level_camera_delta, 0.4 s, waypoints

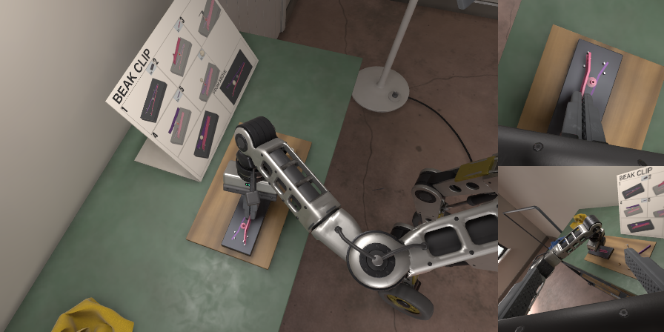R 265 379 500, -77 39 -50, -38 35 85, 110. L -45 745 277, -10 93 -36, -97 -1 24, 2. Camera 797, -6 88 47, 100 6 0

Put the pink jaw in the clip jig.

L500505499500499500498
